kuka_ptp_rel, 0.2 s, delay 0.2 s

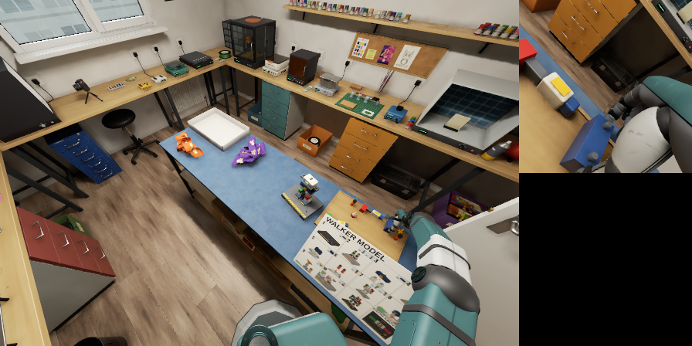R joints -34 81 45 21 -6, 677 424 850, -2 -9 -100, 78 62 -7, 40, tips 15 8 125, 15 81 125, 6 44 72. Torso joints 743. Base. Head 77 52. Camera -43 247 1688, 14 60 -79, 98 -22 0

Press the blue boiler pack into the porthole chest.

PTP_REL {A1 -0.32, A2 -0.33, A3 0.85, A4 -1.06, A5 -6.44}
GRIP(37.7)
SET_thumb({thumb_x 1.0, thumb_y -0.3, thumb_z -0.1})
